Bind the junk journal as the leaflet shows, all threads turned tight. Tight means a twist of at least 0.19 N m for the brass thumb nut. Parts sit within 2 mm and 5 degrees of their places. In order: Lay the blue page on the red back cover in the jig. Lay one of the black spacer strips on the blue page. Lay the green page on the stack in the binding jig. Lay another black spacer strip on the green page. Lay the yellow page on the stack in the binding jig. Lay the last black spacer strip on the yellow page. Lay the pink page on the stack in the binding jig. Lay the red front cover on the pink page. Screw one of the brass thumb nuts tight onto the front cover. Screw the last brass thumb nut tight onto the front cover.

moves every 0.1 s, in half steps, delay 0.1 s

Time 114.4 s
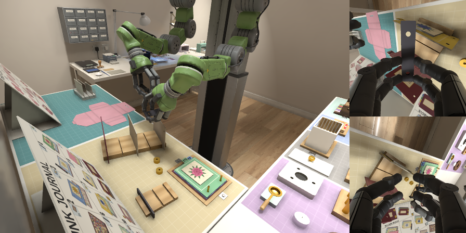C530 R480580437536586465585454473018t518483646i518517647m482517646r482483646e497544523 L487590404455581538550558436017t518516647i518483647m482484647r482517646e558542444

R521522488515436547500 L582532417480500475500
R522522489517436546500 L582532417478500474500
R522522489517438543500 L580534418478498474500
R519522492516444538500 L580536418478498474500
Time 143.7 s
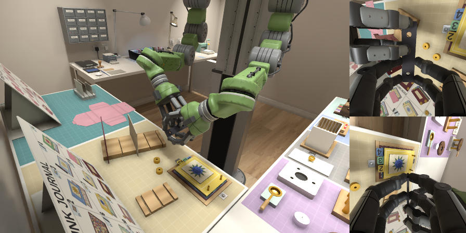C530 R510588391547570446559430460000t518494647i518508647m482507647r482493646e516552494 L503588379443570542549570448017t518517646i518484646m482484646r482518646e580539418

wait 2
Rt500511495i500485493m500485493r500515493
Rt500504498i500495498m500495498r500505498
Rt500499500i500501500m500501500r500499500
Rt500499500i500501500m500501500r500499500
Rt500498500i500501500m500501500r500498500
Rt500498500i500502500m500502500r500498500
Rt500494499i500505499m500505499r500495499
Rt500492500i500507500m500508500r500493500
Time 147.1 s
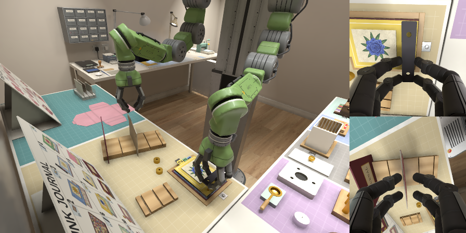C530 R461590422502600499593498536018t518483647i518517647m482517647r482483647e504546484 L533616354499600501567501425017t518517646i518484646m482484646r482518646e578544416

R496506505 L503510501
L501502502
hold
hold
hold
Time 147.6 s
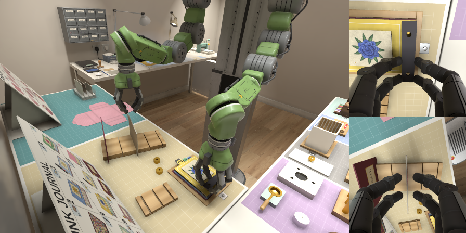C530 R460591422500600501593500538018t518483647i518517647m482517647r482483647e504546483 L534618354500600500567500426017t518517646i518484646m482484646r482518646e578545417

hold
R499504503
R499510503 L502498503500502500500
R499518505498500501500 L501500506
R499526505
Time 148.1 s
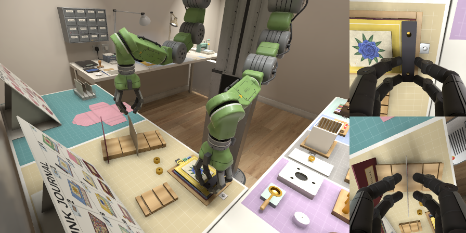C530 R460593422500600500593500538018t518483647i518517647m482517647r482483647e504548484 L534618354500600500566500425017t518517646i518484646m482484646r482518646e578545417

R499530505 L502502503i500512496m500509497
R499530503 L502506503
R499528503 L502510503
R501526502 L501510502
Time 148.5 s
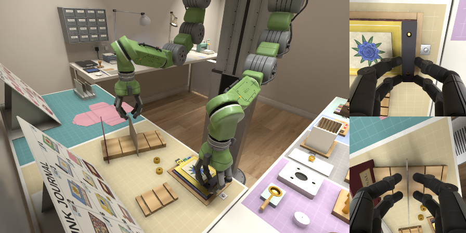C530 R459600423500600500593500538018t518483647i518517647m482517647r482483647e504550485 L534620354500600500566500425017t518517646i518484646m482484646r482518646e578546417

R501520502 L501510502
R501512502 L501510502
L501508502
L501504502
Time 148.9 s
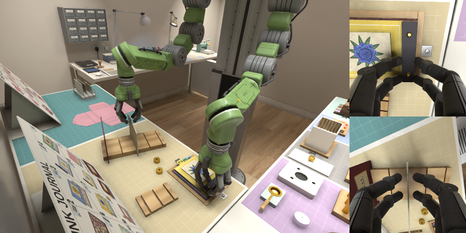C530 R459603423500600500593500538018t518483647i518517647m482517647r482483647e504551485 L534622354500600500566500425017t518517646i518484646m482484646r482518646e577546417

hold
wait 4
R502498503
hold
hold
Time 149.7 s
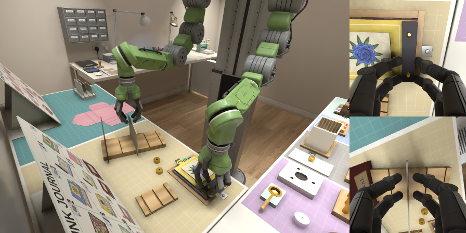C530 R459603423500600500593500538018t518483647i518517647m482517647r482483647e505552485 L534622354500600500566500425017t518517646i518484646m482484646r482518646e577546417

hold
Rt500506500i500495500m500494500r500505500 Lt500496499i500506498m500505499r500495499
Lt500501500i500501500m500501500r500499500
Rt500506500i500495500m500494500r500505500 Li500499500m500499500r500501500
Rt500506500i500494500m500494500r500505500 Lt500501500i500498500m500498500r500501500
Rt500506500i500495500m500494500r500505500 Lt500502500i500498500m500498500r500502500
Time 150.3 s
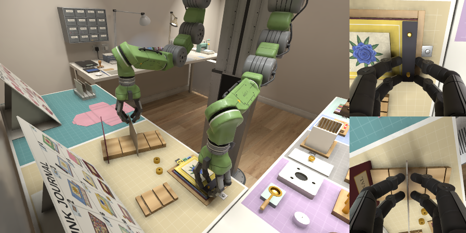C530 R459603423500600500593500538006t518490647i518512647m482511647r482488647e505552485 L534622354500600500566500425020t518519647i518483647m482483647r482519647e577546417

Rt500505500i500494500m500494500r500505500 Lt500503500i500497500m500497500r500503500
Rt500501500i500495500m500499500r500505500 Lt500505500i500494500m500492500r500506500
Rt500505498i500495498m500493497r500504498 Lm500494500r500504500
Rt500510495i500488493m500486493r500511494 Li500496500
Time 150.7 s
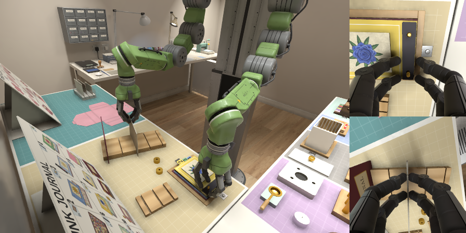C530 R459603423500600500593500538000t518492648i518508648m482508648r482492647e504551485 L534622354500600500566500425029t518523647i518478647m482478647r482523647e577546417

Rt500515492i500481489m500479489r500518490 Lr500501500
Rt500515492i500481489m500479488r500518490 Lm500499500
Ri500481490m500479489 Li500499500
Rr500517491
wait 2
L501496502
L501494502
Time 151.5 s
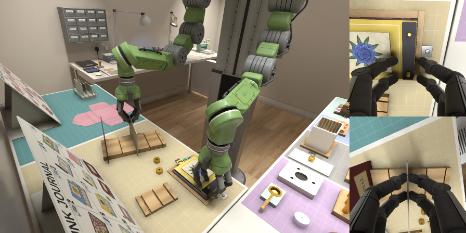C530 R459603423500600500593500538000t518494647i518507646m482506647r482494646e505552485 L534622354500600500566500425033t518525647i518475646m482475646r482525647e577546417

L501494502
L501486502t500506500i500495500m500495500r500505500
R501496502 L501474502t500511500i500489500m500489500r500511500
R501492502 L499458503502500503500t500515500i500485500m500484500r500515500
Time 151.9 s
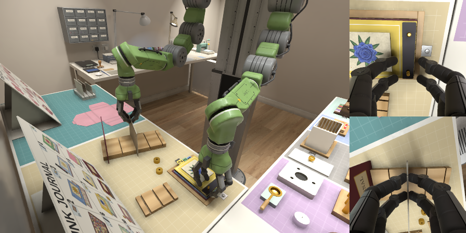C530 R459603423500600500593500538000t518494647i518507646m482506647r482494646e504551485 L534620354500600500566500425039t518528647i518473647m482473647r482527647e578545417

R502484503 L497442507506500510500t500517500i500482500m500482500r500518500
R505472501499502498500 L492430510512496516500t500517500i500482500m500482500r500518500
R509462499498504497500 L485426514520494525500t500517500i500482500m500482500r500518500
R522454489496514489500 L477426520526494531500t500518500i500482500m500482500r500518500
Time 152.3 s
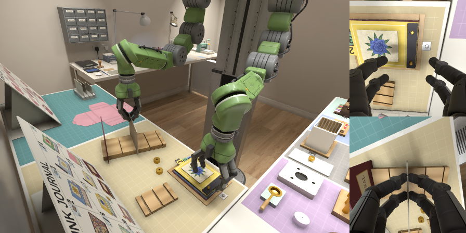C530 R460599423501600499593500537000t518494647i518507646m482506647r482493646e504550485 L532607356491599506567510427082t518549647i518452647m482452647r482548647e580541417

R543454479494528478500 L470430527528494535500t500515500i500483500m500483500r500517500
R567460467491542466500 L464434533528494535500t500511499
R585470459488554456500 L460434535528496535500t500506499r500506499
R593476454485560451500e507496508 L460436538528496535500
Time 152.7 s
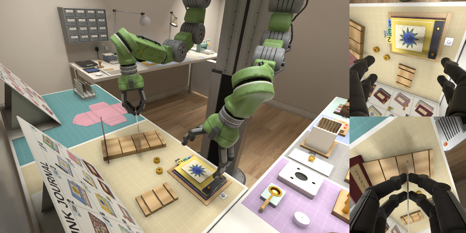C530 R471590417518598492598483515000t518494647i518507646m482506647r482493646e504543484 L524593362466591523564540434119t518568647i518433647m482432647r482567647e583536415

R598480453486562450500 L457438542528494535500t501500500
R598482453486562450500 L459448541526496531500t500499500
R596482454484562449500 L462466534520496525500
R586484461484554454500 L468488528513498518500
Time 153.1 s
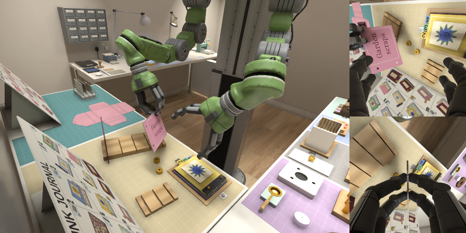C530 R493586406542585468583450476000t518494647i518507646m482506647r482493646e510547490 L515580370446575537553565446121t519568646i518432647m482432647r482568646e584534416

R568488469487542463500 L476504522
R546492480492528475500 L483510515502500503500
R524496490495514487500 L491508508
R508498498497504495500
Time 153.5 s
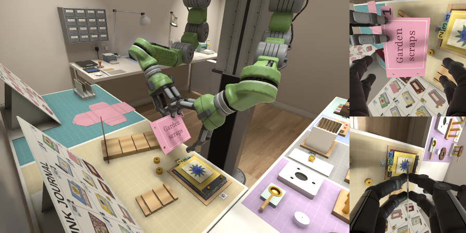C530 R505583399549571450560431460000t518494647i518507646m482506647r482493646e515550496 L510581374441570540550570449120t518568646i518432647m482432647r482569646e584535417

hold
hold
hold
L497504507
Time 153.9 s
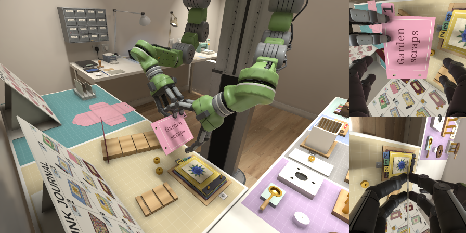C530 R506583399550570449559430460000t518494647i518507646m482506647r482493646e515550496 L510581374441570540550570449120t518568646i518432647m482432647r482569646e584535417

L492510510503500501500
L485518514503502501500
L480524517503502501500
L479528519
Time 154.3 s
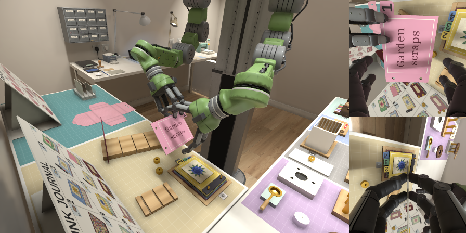C530 R506583399550570449559430460000t518494647i518507646m482506647r482493646e515550496 L506585376441569542549571450120t518568646i518432647m482432647r482569646e582537417

L480524517501500502500
L485518514
L488512512
L493506509
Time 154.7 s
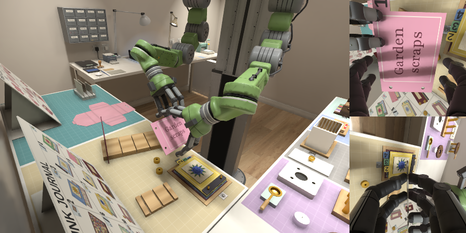C530 R506583399550570449559430460000t518494647i518507646m482506647r482493646e515550496 L503590379441569542548572450120t518568646i518432647m482432647r482569646e581539418

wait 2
Lt500497500i500502500m500502500r500497500
Lt500495500i500504499m500504499r500495500
L501500502r500495500
Lt500497500i500504500m500504500r500495500
Lt500498500i500506500m500506500r500495500
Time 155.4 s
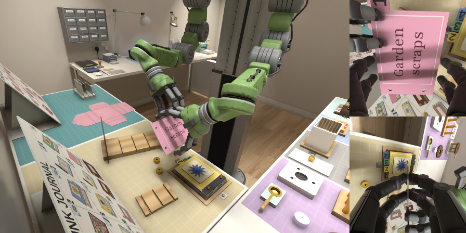C530 R506583399550570449559430460000t518494647i518507646m482506647r482493646e515550496 L502590379441569542548572450111t518563646i518436646m482436646r482563647e581539418

Lt500498500m500506500r500495500
Lt500497500i500501500m500505500r500495500
Lt500497500m500499500r500499500
Lt500500501i500504501m500504501r500497501
Lt500497501i500511502m500511502r500491502
Lt500496501i500512502m500513502r500490502
Li500510501m500510501
Li500509501r500489501
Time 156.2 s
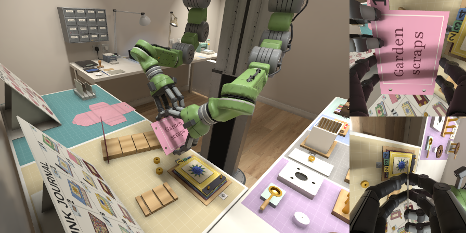C530 R506583399550570449559430460001t518492647i518509647m482508647r482491646e515550496 L502590379441569542549572451104t518561647i518440647m482441646r482560646e581539418

Li500508501
hold
Lr500490501
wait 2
Rt500507496i500490495m500490495r500509496
Rt500501500i500499500m500499500r500501500
Rt500499500i500501500m500501500r500499500
Rt500499500i500501500m500501500r500499500
Rt500498499i500502499m500502499r500498499
Rt500498499i500502499m500502499r500498499
Rt500491500i500508500m500508500r500492500
Rm500508500r500492500
Rr500494501
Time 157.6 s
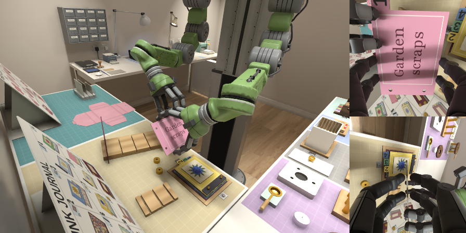C530 R506583399550570449559430460015t518484647i518515646m482514647r482485646e515550496 L502590379441569542548572450104t518561647i518440647m482441646r482560646e581539418

hold
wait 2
R499498503
R499496505
R495490508
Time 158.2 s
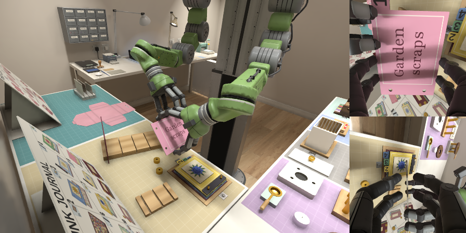C530 R506583399550570449559430460019t518483647i518517647m482517647r482483647e515550496 L502590379441569542548572450104t518561647i518440647m482441646r482560646e581539418

R488480514 L503502501
R474472523501496502500 L508506498501498497500
R456470528502490508500 L513512495501494495500
R432478526506480518500 L518518494500482488500
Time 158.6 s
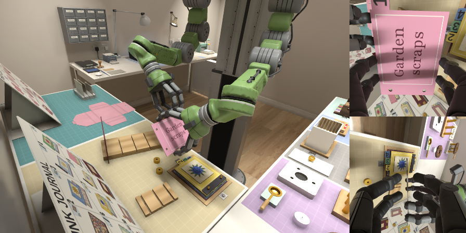C530 R500578403549572451562431462019t518482647i518517647m482517647r482483647e513548496 L504592378441570541551571452104t518561647i518440647m482441646r482560646e581539417

R408492522508466530500 L524522497500466477500
R394504517511456538500 L530524499503452466500
R385512515511450542500 L534528498504440460500
R382516512512448544500 L536530497505434457500
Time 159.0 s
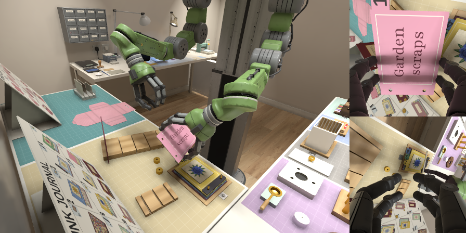C530 R481578407543584467583448477019t518482647i518517647m482517647r482483647e500540485 L509597377446580527574560470104t518561647i518440647m482441646r482560646e585541426

R380516513512446544500 L537530499505432457500
R383518514512446544500 L534528498506434459500
R383518514511446547500 L534530498506432459500
R392520513512450544500 L533530497506432459500
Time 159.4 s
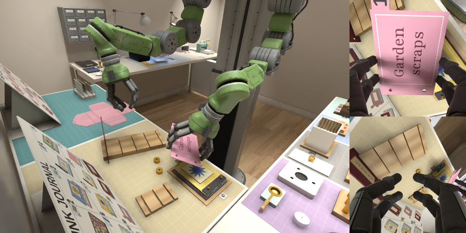C530 R454583410524597489597477511019t518482647i518517647m482517647r482483647e489534474 L517604375465593508593533516104t518561647i518440647m482441646r482560646e586540432

R410522509511460538500 L533532497505434457500
R435524508507470528500e493502488 L531532498503440461500e470496485
R465520504503482517500 L525536499500452469500
R488514503501492509500 L519534500501468478500
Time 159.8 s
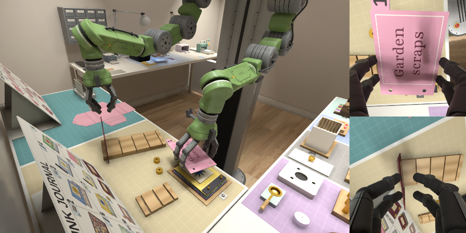C530 R436588412503600500593497536019t518482647i518517647m482517647r482483647e485534470 L524612374492600501581506558104t518561647i518440647m482441646r482560646e581539430

L510528501500484488500
L505520501500494496500
L503510501
Re498508497 L501504502e497498495
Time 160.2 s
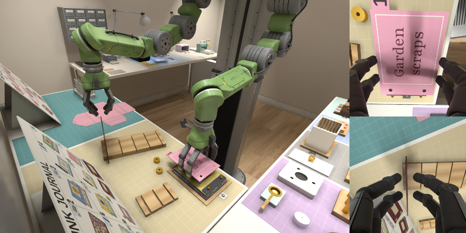C530 R435589412501600500593500538019t518482647i518517647m482517647r482483647e486535470 L526618374500600500574500567104t518561647i518440647m482441646r482560646e579540429

Re498506497 Le496500498
hold
hold
hold
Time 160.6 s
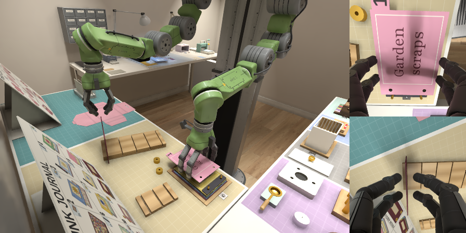C530 R435589412500600500593500538019t518482647i518517647m482517647r482483647e486536470 L526618374500600500575500567104t518561647i518440647m482441646r482560646e579540429

R501504502e500488500 L507498496e499490494
R499512503e500490500 L513498490
R498520504e500500500 L519500482
R498526504501500502500 L525502476
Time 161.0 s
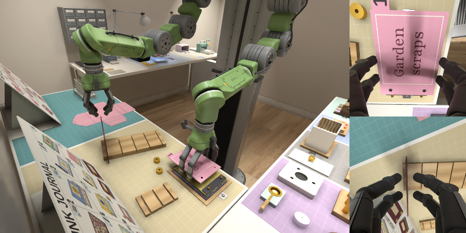C530 R435591412500600500593500538019t518482647i518517647m482517647r482483647e486535470 L527618372500600500575500567104t518561647i518440647m482441646r482560646e579539427

R498528504 L522500475
R499530503 L518502483
R502530503 L511504491
R502526503 L505506497
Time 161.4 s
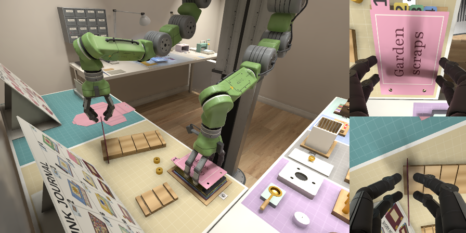C530 R434598413500600501593500538019t518482647i518517647m482517647r482483647e486537470 L531619367500600501575500567104t518561647i518440647m482441646r482560646e580539425

R501518502 L501508502
R501510502 L501510502
L501512502
L501512502
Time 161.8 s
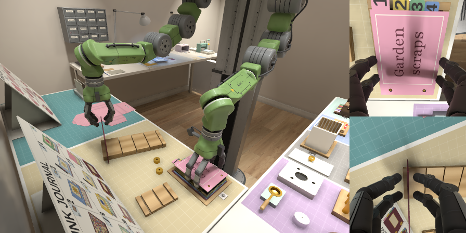C530 R434602413500600500593500538019t518482647i518517647m482517647r482483647e486537471 L532621367500600500575500567104t518561647i518440647m482441646r482560646e579540425

hold
L501502502
hold
hold
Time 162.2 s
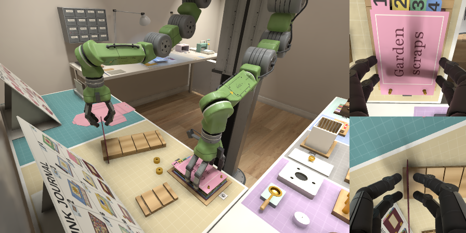C530 R434602413500600500593500538019t518482647i518517647m482517647r482483647e486537471 L532623367500600500575500567104t518561647i518440647m482441646r482560646e579541425

hold
Rt500506500i500495500m500495500r500505500 Lt500498501i500504501m500504501r500495501
Lt499500500i500500501m500500501r500500501
Rt500506500i500495500m500495500r500505500 Lt500501500i500499500m500499500r500501500
Rt500506500i500495500m500495500r500505500 Lt500502500i500499500m500499500r500501500
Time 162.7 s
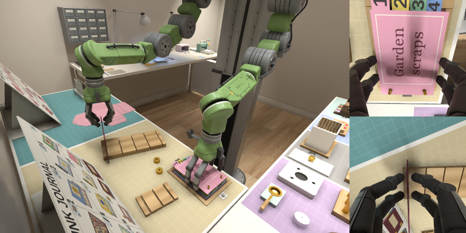C530 R434602413500600500593500538008t518488647i518513647m482513647r482487647e486537471 L532623367500600500575500567106t518562647i518439647m482439647r482562647e579541425

Rt500505500i500495500m500495500r500505500 Lt500502500i500498500m500498500r500502500
Rt500506500i500495500m500495500r500505500 Lt500503500i500497500m500497500r500503500
Rt500502500i500494500m500495500r500506500 Lt500507500i500492500m500491500r500508500
Rt500503498i500496498m500496498r500504498 Lt500509500i500490500m500490500r500509500
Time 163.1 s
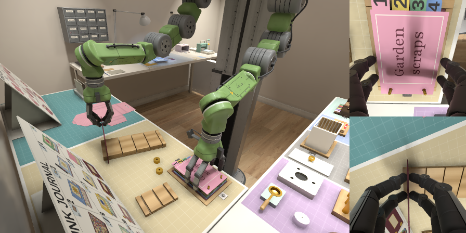C530 R434602413500600500593500538000t518493648i518509648m482509647r482492647e486537471 L532623367500600500575500567116t518567647i518435647m482434647r482566647e579541425

Rt500508495i500489494m500489494r500510494
Rt500514493i500482490m500482491r500517491
Rt500514493i500481490m500481490r500518490
Rr500517491
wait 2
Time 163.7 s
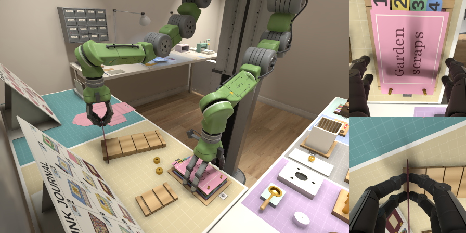C530 R434602413500600500593500538000t518494646i518507646m482507646r482494646e486537471 L532623367500600500575500567126t518573647i518427647m482427647r482573646e579541425

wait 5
L501494502
L502488503
R501496502 L502478503
R502490503 L501462502499502503500t501498500i500503501m500504501r500496501
